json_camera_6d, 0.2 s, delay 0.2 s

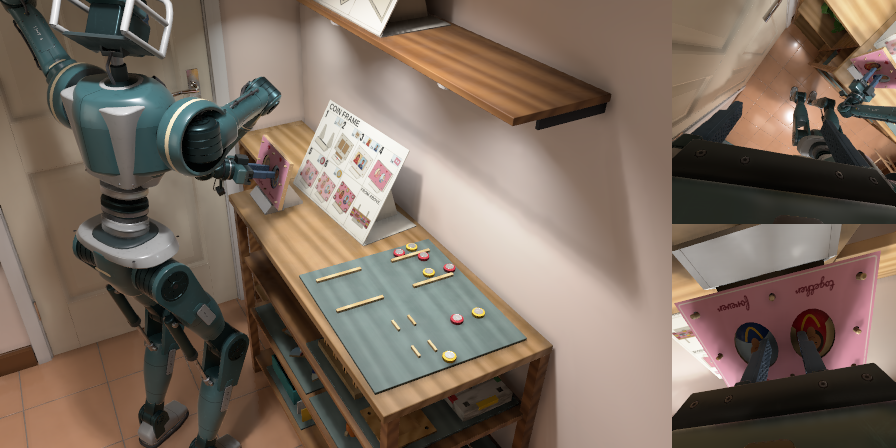R -211 -162 2000, 86 2 51, -44 -48 75, 38. L -602 -592 1907, 1 83 55, 81 32 -49, 110. Base. Camera 1879, -1 -83 -55
{"right": {"position": [-0.211, -0.162, 2.000], "rotation": [-0.261, 0.874, 0.409, -0.443, -0.485, 0.754], "gripper": 0.038}, "left": {"position": [-0.602, -0.592, 1.907], "rotation": [0.585, -0.456, 0.670, 0.811, 0.316, -0.493], "gripper": 0.110}, "base": [0.000, 0.000, 0.000]}

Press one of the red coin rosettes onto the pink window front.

{"right": {"position": [-0.255, -0.152, 1.976], "rotation": [-0.330, 0.853, 0.404, -0.384, -0.512, 0.768], "gripper": 0.038}, "left": {"position": [-0.631, -0.529, 1.937], "rotation": [0.585, -0.456, 0.670, 0.811, 0.315, -0.493], "gripper": 0.084}, "base": [0.000, 0.000, 0.000]}
